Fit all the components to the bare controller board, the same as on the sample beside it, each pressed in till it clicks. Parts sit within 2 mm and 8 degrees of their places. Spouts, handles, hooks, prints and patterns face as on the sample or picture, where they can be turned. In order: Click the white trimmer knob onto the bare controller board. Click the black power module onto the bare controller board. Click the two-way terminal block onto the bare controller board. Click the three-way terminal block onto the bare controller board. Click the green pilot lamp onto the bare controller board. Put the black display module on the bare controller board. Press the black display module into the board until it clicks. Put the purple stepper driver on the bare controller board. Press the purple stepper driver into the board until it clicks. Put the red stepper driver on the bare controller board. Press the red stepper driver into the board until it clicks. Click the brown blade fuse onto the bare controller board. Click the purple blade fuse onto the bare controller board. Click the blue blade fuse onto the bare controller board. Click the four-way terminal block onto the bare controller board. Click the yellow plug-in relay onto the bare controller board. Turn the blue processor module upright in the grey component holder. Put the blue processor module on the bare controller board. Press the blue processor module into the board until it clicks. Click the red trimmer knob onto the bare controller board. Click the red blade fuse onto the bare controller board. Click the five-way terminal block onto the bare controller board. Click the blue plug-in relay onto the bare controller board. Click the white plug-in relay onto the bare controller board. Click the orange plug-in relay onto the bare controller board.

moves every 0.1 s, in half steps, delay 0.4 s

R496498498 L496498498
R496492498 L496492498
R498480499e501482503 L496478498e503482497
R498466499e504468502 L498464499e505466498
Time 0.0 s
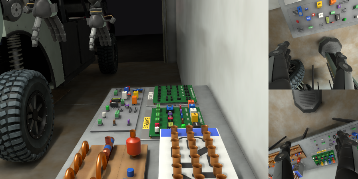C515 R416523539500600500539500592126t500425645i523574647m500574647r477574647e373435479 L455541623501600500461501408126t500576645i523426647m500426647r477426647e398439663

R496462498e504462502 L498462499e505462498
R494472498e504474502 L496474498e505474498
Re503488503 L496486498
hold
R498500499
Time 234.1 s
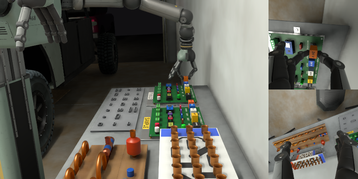C515 R436515448500600500537500593126t500425645i523574647m500574647r477574647e364438433 L564591634497600502599503487015t500518644i523417643m500484646r477416643e498488643

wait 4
L494500500499500502500
L493504501497500503500
L493506501
L496506500
L496508500
L497510501
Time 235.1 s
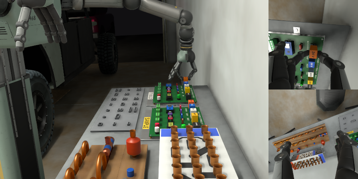C515 R436515448500600500537500593126t500425645i523574647m500574647r477574647e364438433 L564591634497600502599503487015t500518644i523417643m500484646r477416643e498489643

hold
hold
L496500500
hold
L496502500
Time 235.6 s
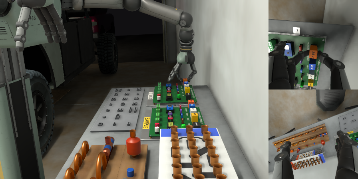C515 R436515448500600500537500593126t500425645i523574647m500574647r477574647e364438433 L563594634496600501599504487015t500517644i523417643m500484646r477416643e498491642

L496512500
L496524500
L496528500
L495532502
L495532502
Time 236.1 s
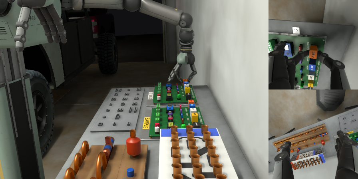C515 R436515448500600500537500593126t500425645i523574647m500574647r477574647e364438433 L563594634496600501599504487015t500517644i523417643m500484646r477416643e498491642

L493528501
L493508501
L493488501
L495486502
hold
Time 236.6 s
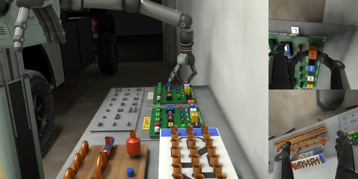C515 R435515447500600500537500593126t500425645i523574647m500574647r477574647e364438433 L564595634497600501599503488015t500516643i523417643m500483645r477416643e498492640

hold
hold
L496494500t500483493i500501500m500525488r500496498
L496498498t500494498i500501500m500509497r500499499
Lt500500499i500499500m500499500r500501500
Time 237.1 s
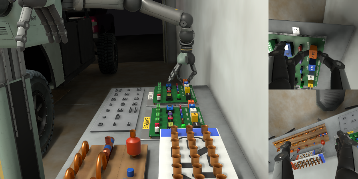C515 R436515448500600500537500593126t500425645i523574647m500574647r477574647e364438433 L563594634496600501599504487015t500517644i523417643m500484646r477416643e498491642

L496494500t500501500i500499500r500501501
L496476500m500499500
L494452500t500500499
L480422496t500502500i500497498m500496500r500498499
L459404494t500507500i500491494m500493500r500491494
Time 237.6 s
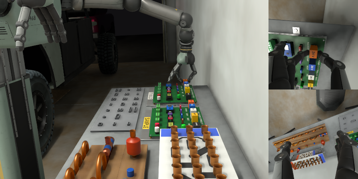C515 R436515448500600500537500593126t500425645i523574647m500574647r477574647e364438433 L563594634496600501599504487019t500519644i523417643m500483647r477416643e498491642

L432412492t500511501i500486490m500490500
L409428489t500512501i500486490m500489500r500488491e451452584
L393452487t500508501i500489492r500492494e447464578
L379472483t500504500i500493495r500495496e444486572
L371488484t500502500r500496496e442502569
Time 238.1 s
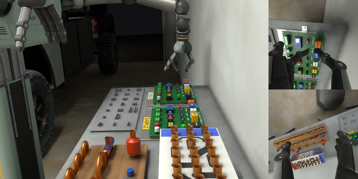C515 R436515448500600500537500593126t500425645i523574647m500574647r477574647e364438433 L557577634497600501599504488028t500523644i523412640m500478647r477411640e495481652

L369494483i500499499r500495496
L377500484i500499498r500495495
L389502485i500498498r500496497
L410504487i500497497
L427506489
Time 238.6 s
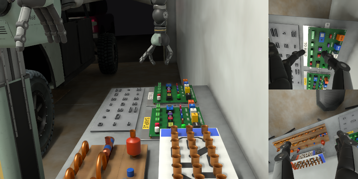C515 R436515448500600500537500593126t500425645i523574647m500574647r477574647e364437433 L527568630497600501599503488046t500533645i523399631m500469647r477402633e479474675

L451508493
L471512497
L486510498
hold
hold
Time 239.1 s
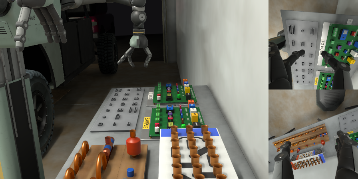C515 R436515448500600500537500593126t500425645i523574647m500574647r477574647e364437433 L502569627496600500599504488046t500533645i523400632m500468647r477397629e468479686

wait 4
L500500500
hold
hold
L497498501
hold
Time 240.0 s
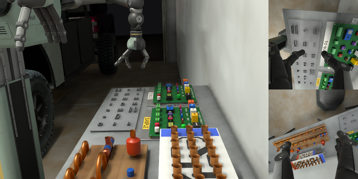C515 R436515448500600500537500593126t500425645i523574647m500574647r477574647e364437433 L500571627496600500599504488047t500533645i523400632m500468647r477397629e467479687

hold
hold
hold
hold
hold
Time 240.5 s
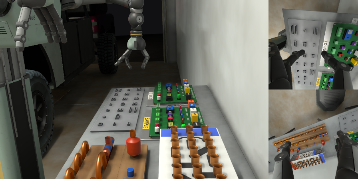C515 R436515448500600500537500593126t500425645i523574647m500574647r477574647e364437433 L500571627496600500599504488047t500533645i523400632m500468647r477397629e467479687

hold
hold
hold
hold
hold
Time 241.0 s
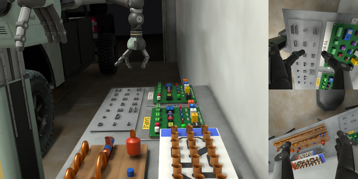C515 R436515448500600500537500593126t500425645i523574647m500574647r477574647e364437433 L500571627496600500599504488047t500533645i523400632m500468647r477397629e467479687

done
